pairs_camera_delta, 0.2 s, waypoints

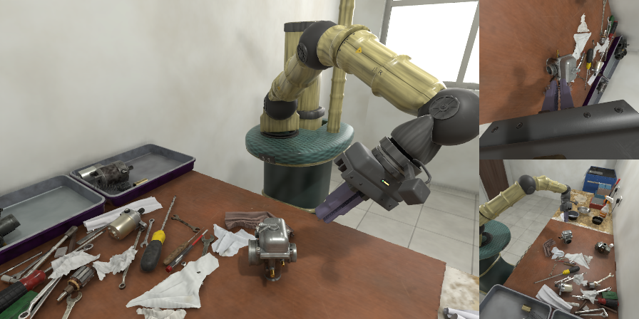R 146 90 479, -61 66 44, -79 -50 -36, 6. Camera 437, -3 -91 -41

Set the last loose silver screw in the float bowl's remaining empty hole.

position x=-2 y=-2 z=-3 rotation rx=+9.7 ry=-12.6 rz=-5.5 grip=-2
